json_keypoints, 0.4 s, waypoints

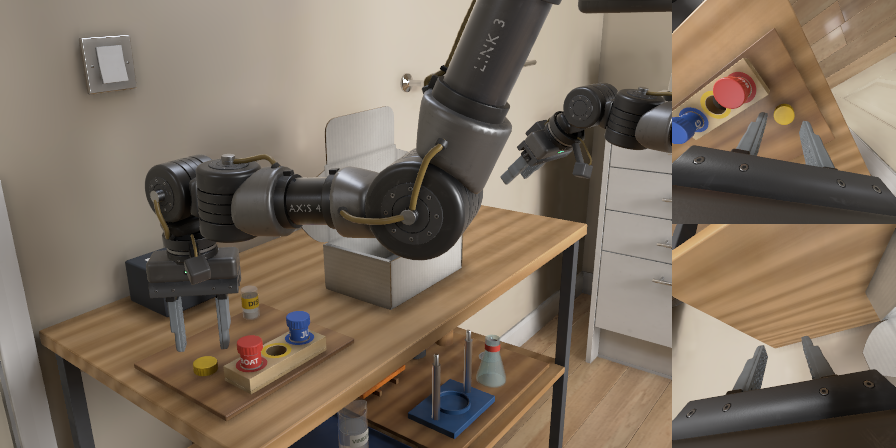R 512 -260 938, 71 0 -71, 0 100 0, 49. L 474 453 854, 0 1 -100, 57 82 1, 46. Base. Camera -248 773 1265, 75 -58 -32, -62 -79 -4
{"right": {"points": [427.5, -259.9, 1022.6, 512.5, -294.2, 937.8, 512.3, -225.3, 937.7]}, "left": {"points": [474.0, 452.2, 974.3, 493.1, 480.0, 854.5, 455.2, 425.8, 854.1]}, "base": [0.0, 0.0, 0.000]}

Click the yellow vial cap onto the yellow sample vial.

{"right": {"points": [427.4, -260.0, 1022.6, 512.3, -294.4, 937.8, 512.2, -225.5, 937.7]}, "left": {"points": [472.8, 454.3, 943.5, 492.0, 481.0, 823.5, 454.1, 426.9, 823.6]}, "base": [-0.1, 0.0, 0.000]}
